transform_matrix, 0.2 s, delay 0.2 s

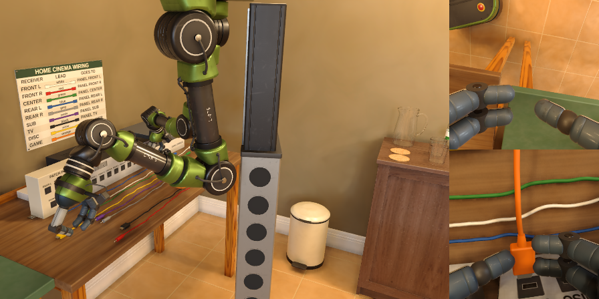R 381 -597 50, 13 6 -99, 35 93 10, 14, tips 0 -17 127, 12 15 130, -12 15 130. L 313 403 243, 12 -6 -99, 30 96 -2, 18, tips 0 18 129, 12 -17 131, -12 -17 131. Base. Camera -78 1144 726, 6 -94 -33, -100 -7 3
right matrix: -0.929 0.347 0.129 0.381 0.357 0.932 0.059 -0.597 -0.099 0.101 -0.990 0.050; gripper: 0.014; thumb: 0.000 -0.017 0.127; index: 0.012 0.015 0.130; middle: -0.012 0.015 0.130
left matrix: -0.948 0.296 0.117 0.313 0.291 0.955 -0.057 0.403 -0.129 -0.020 -0.991 0.243; gripper: 0.018; thumb: 0.000 0.018 0.129; index: 0.012 -0.017 0.131; middle: -0.012 -0.017 0.131
base: 0.000 0.000 0.000

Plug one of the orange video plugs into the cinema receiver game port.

right matrix: -0.930 0.349 0.115 0.387 0.357 0.932 0.062 -0.597 -0.086 0.099 -0.991 0.049; gripper: 0.000; thumb: 0.000 -0.001 0.118; index: 0.012 -0.001 0.120; middle: -0.012 -0.001 0.121
left matrix: -0.948 0.296 0.118 0.313 0.291 0.955 -0.057 0.403 -0.130 -0.020 -0.991 0.243
